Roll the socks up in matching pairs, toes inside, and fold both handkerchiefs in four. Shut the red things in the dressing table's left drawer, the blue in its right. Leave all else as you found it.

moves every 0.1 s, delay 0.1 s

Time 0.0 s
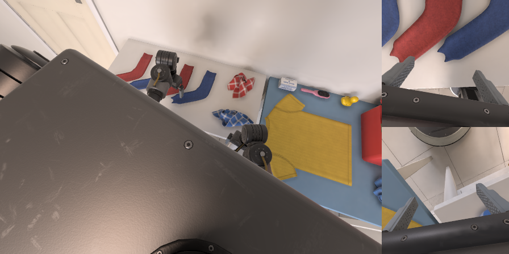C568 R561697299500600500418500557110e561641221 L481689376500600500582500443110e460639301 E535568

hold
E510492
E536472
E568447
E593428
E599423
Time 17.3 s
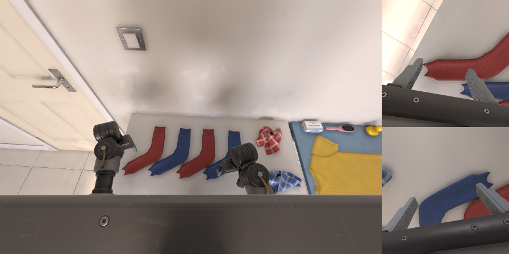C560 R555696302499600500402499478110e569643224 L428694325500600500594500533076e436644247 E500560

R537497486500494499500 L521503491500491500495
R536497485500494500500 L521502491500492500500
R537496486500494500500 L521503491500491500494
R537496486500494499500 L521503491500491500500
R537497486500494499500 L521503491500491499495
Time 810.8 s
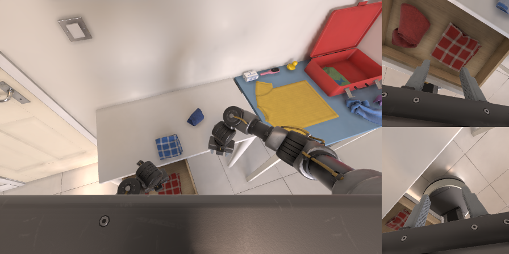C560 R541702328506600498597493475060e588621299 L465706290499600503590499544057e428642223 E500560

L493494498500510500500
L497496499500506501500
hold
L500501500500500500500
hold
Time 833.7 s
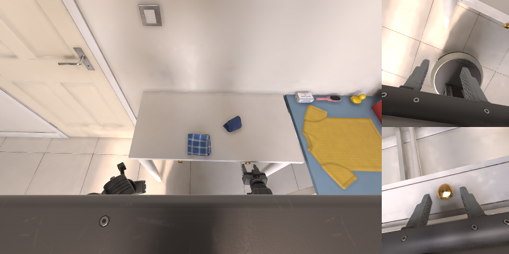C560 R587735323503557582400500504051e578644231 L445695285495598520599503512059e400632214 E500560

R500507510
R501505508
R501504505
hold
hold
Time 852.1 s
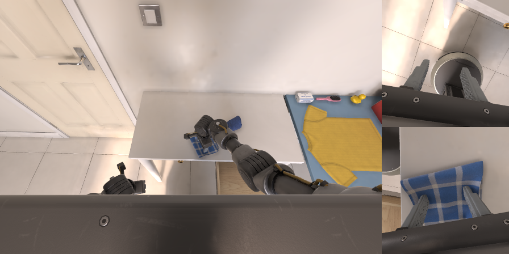C560 R523717345500600500453500588065e558631286 L445695286495598520599503512059e401632213 E500560

R513502499501486500500
R513502498500486500500
R513502498500486500500
R514502498500486500500
R514502498500486500500
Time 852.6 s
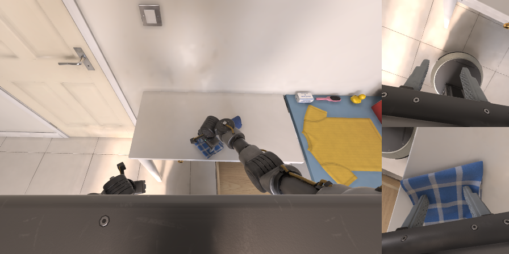C560 R529717344500600500432500574065e564632286 L445695285495598520599503512059e401632213 E500560

R515502498500486500500
R515502498500486500500
R515502498500486500500
R516502498500486500500
R515502498500486501500
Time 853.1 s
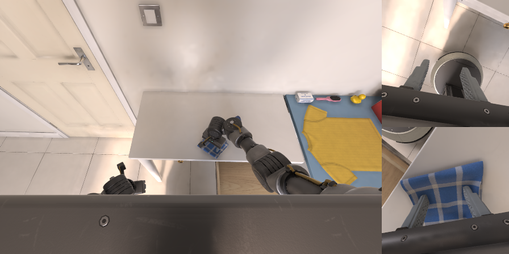C560 R536717343500600500416500554065e571632286 L445695286495598520599503512059e401632214 E500560

R516501498500486501500
R516501497500486500500
R516502497500486500500
R516502498500487500500
R517502498500488500500
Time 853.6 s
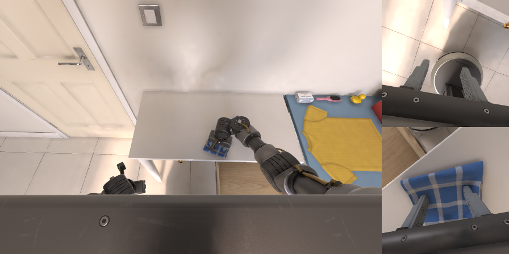C560 R544717342500600500406500534065e577632286 L445695286495598520599503512059e401632214 E500560

R517501498500491500500
R517501497500493500500
R518502497500493500500
R518502497499493501500
R518501497499494500500
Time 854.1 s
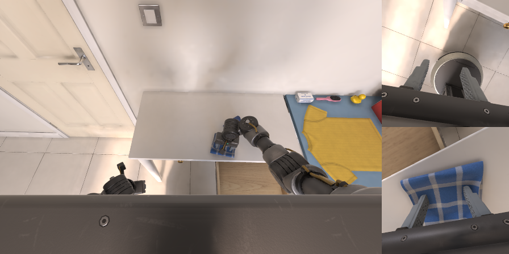C560 R552717341500600500402500520065e584631285 L445695286495598520599503512059e401632214 E500560

R518502497500494500500
R518502497500493500500
R518501497500493500500
R518501496500494500500
R518502496500495501500
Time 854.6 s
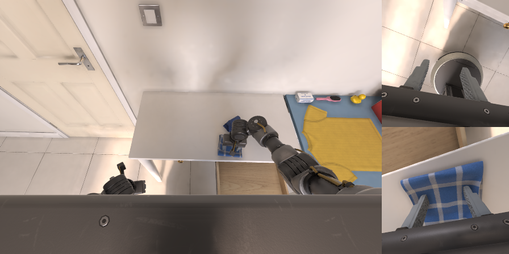C560 R561717340500600500400500509065e591631284 L445695285495598520599503512059e401632213 E500560

R517502496500496501500
R517501494
R517502493500499500500
R514502494
R511501495
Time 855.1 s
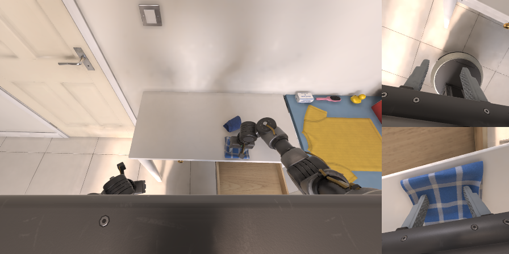C560 R569717337500600501400500505065e597630281 L445695286495598520599503512059e401632214 E500560

R507501496
hold
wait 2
R500502499
R500502497
R500501494
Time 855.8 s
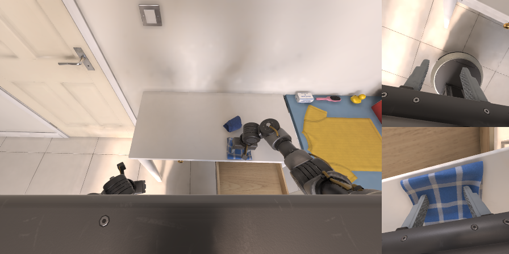C560 R571717336500600501400500505065e599630279 L445695285495598520599503512059e401632213 E500560

R500501491
R499501490
R499502490
R499502491
R500501490499500500500
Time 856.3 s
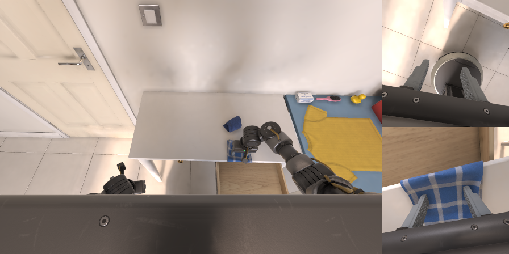C560 R571717332500600501400500505065e600632275 L445695286495598520599503512059e401632214 E500560

R500501490
R500502491
R500502492
R500501492
hold
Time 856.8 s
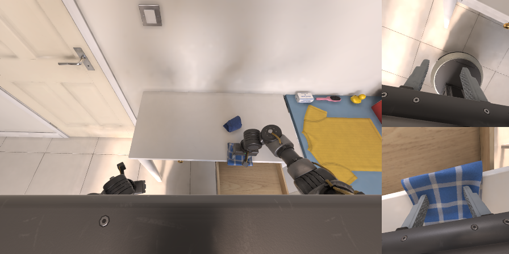C560 R571717327500600500400500505065e601633272 L445695286495598520599503512059e401632214 E500560

hold
hold
hold
R499495499
R499488499
R500483499502498500500
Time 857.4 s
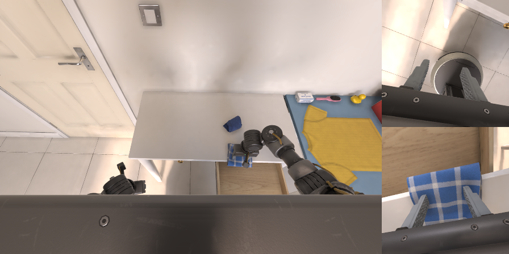C560 R571714326500600500400500504065e601633271 L445695285495598520599503512059e401632213 E500560

R500484498504495499500
R500487497506492498500
R500490496509489497500
R501492494510488497500
R500493492510488497500
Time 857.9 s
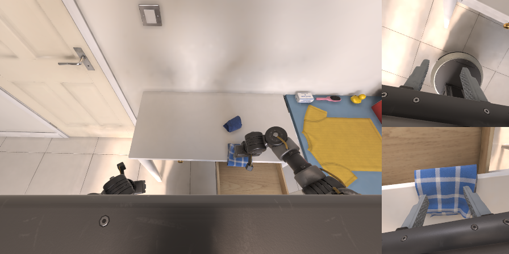C560 R571708325503599513401505489065e608633264 L445695285495598520599503512059e401632213 E500560

R499493491510488497500
R499494491510487497497
R499495490510487498500
R499496490511487498500
R499497491511487497500
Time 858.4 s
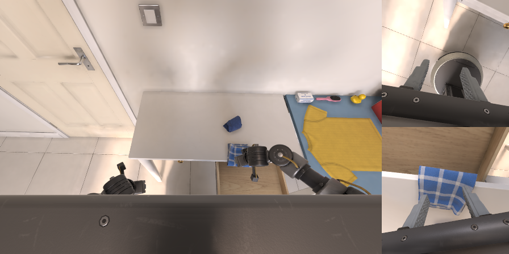C560 R570705320503595532406514468062e622627256 L445695285495598520599503512059e401632213 E500560

R499498492510488497500
R499498493510488496500
R500499494510488494500
R501500494509489492500
R501500494509490491500
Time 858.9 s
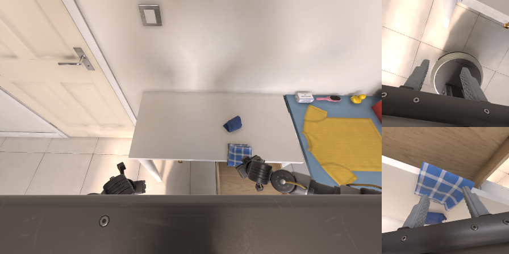C560 R570704316504588548417530452062e629621257 L445695285495598520599503512059e401632213 E500560

R500501493509490491500
R500502494509490491500
R500502494509490491500
R501502495510489491500
R500503495509489491500e488509499
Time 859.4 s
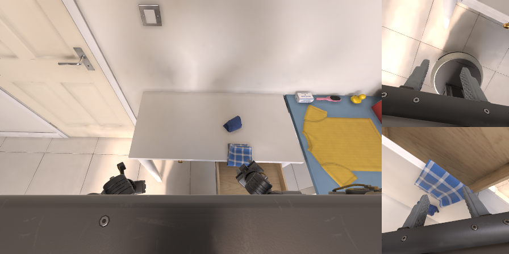C560 R570705312506578562434550444062e625624259 L445695285495598520599503512059e401632213 E500560

R500504495509490491497e488509498
R499504496509490491497
R500504496509490491497
R499504496509490491500
R499505496509490491500
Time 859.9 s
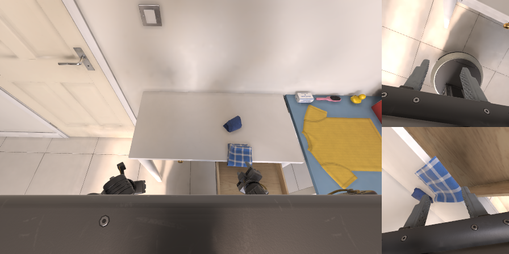C560 R570708310504565576458570443059e619629256 L445695285495598520599503512059e401632213 E500560

R499506498509490490500
R500507499508492489500e486511485
R500510499508493488500e484512479
R501511498508493488500e482512480
R500511498509493488500e480512482
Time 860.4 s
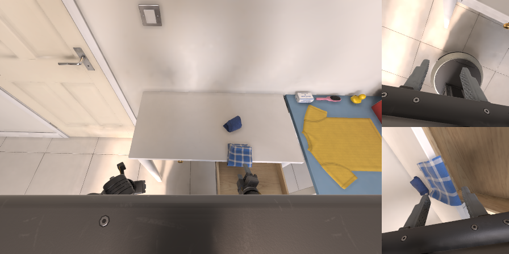C560 R570712309504553585480584449059e611634249 L445695285495598520599503512059e401632213 E500560

R500512499508493488500e478512483
R500512503506495490500
R500511506505496493500
R500508511
R500506513501499499500
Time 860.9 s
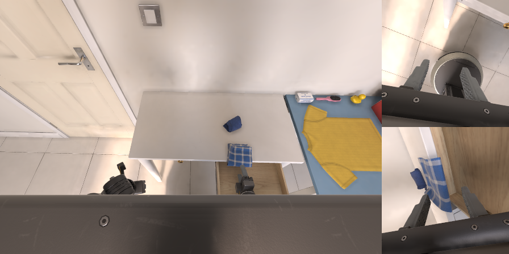C560 R570718311504542590498591458059e601639245 L445695285495598520599503512059e401632213 E500560

R501503510
hold
hold
hold
R500501502
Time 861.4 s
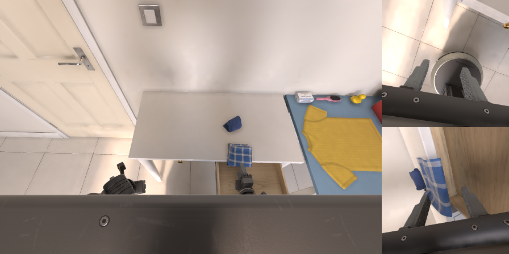C560 R570719314504542591498591458059e600639246 L445695285495598520599503512059e401632214 E500560

R500502505499500500503
R500503508
R501504510
R501503511
R501502511500501499500
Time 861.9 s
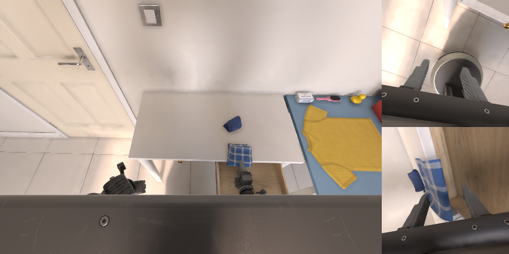C560 R570720318504543590498590457062e599639248 L445695285495598520599503512059e401632213 E500560

R501501511
R500501511500500500500
R501500512
R500501511
R501500509
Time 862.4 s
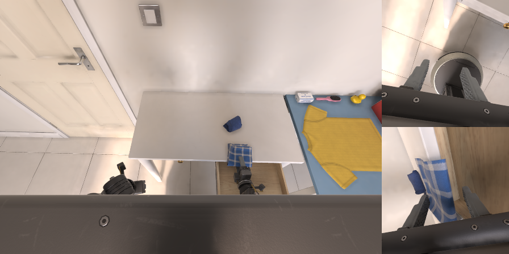C560 R571721324504543590498590457062e598639251 L445695285495598520599503512059e401632213 E500560

R500500506
R500500504
hold
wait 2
R500499499
R500498498
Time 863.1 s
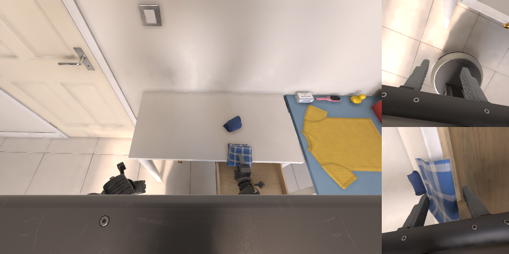C560 R571720326504543590498590457062e598639252 L445695285495598520599503512059e401632213 E500560

R500497497500500500491
R500496497
R500495497500500500483
R500495497
R500495497501500500488
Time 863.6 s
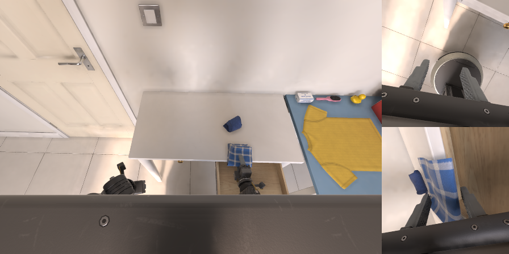C560 R571718324504543590498590457045e600638252 L445695285495598520599503512059e401632213 E500560

R500495497
R500495497
R500495497500500500495
R500496497
hold
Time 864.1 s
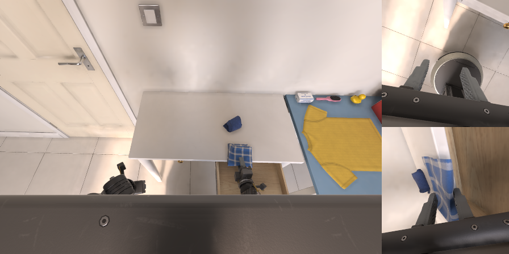C560 R571716323504542591498591458032e603638251 L445695285495598520599503512059e401632213 E500560

hold
hold
R499501499500500500494
R499502499500499500488
R500503499
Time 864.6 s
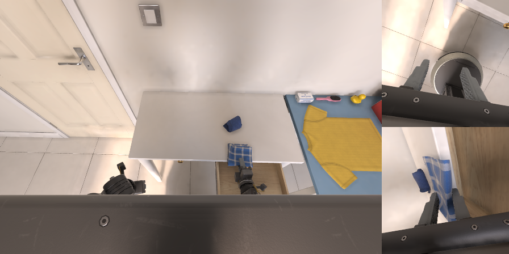C560 R570716322504542591498591458020e602638250 L445695285495598520599503512059e401632213 E500560

R500502499500500500494
R500502499
R500502499500500500496
R500502499
R500502499500500500495
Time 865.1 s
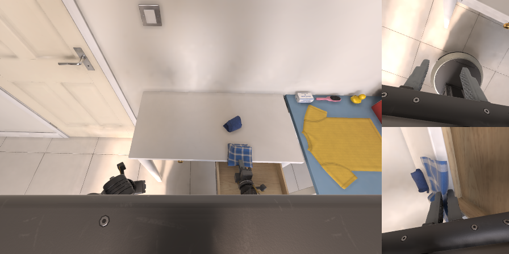C560 R570717322504542591498591458009e601638250 L445695285495598520599503512059e401632213 E500560

R500502499500500500495
R500504497
hold
hold
R500504498498500500490
